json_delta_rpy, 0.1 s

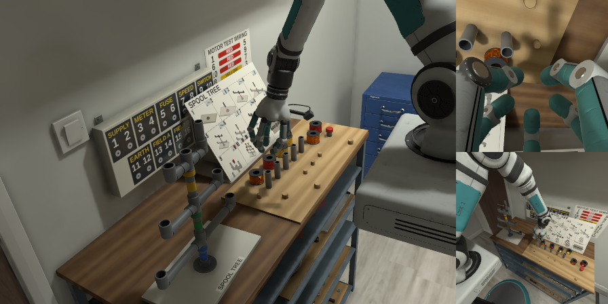R 529 -149 174, 14 20 -97, 61 75 25, 37, tips 0 -27 146, 25 -8 147, 15 21 147, -16 21 146, -26 -8 146. Base. Camera 12 757 767, 51 -70 -50, -84 -54 -10

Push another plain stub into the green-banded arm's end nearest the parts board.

{"arm": {"position": {"x": 3.7, "y": -5.2, "z": -7.5}, "rotation": {"roll": 0.0, "pitch": 0.0, "yaw": 0.4}}}
